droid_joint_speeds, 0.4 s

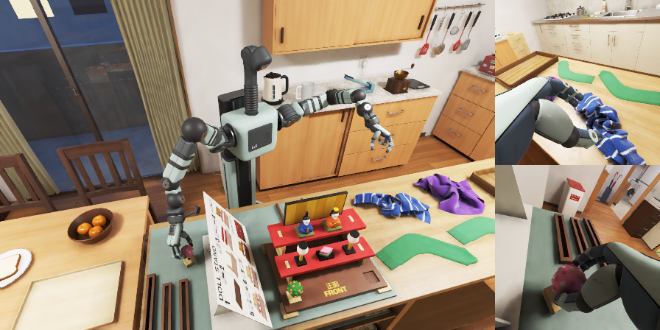R joints 142 26 -57 115 -38 19 13, 401 -536 90, 34 22 -92, 56 -83 1, 41, tips 13 10 104, 20 63 105, 5 64 105, -8 34 54. L joints 154 82 51 106 62 4 -15, 522 399 263, 39 -51 -77, -79 -61 0, 50, tips 13 -8 105, 20 -71 106, 6 -71 106, -8 -34 55. Torso joints 671. Base. Camera 1013 -612 942, -67 40 -62, 54 84 -3

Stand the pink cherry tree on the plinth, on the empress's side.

[0.02, -0.02, -0.01, 0.00, 0.00, -0.02, 0.01, 0.70, 0.002, 0.015, -0.004, -0.001, -0.013, -0.003, 0.000, -0.012, -0.004, 0.000, 0.000, -0.006, 0.00, 0.00, 0.00, 0.00, 0.00, 0.00, 0.00, 0.37, 0.000, 0.000, 0.000, 0.000, 0.000, 0.000, 0.000, 0.000, 0.000, 0.000, 0.000, 0.000, 0.000, 0.000, 0.000, 0.000]
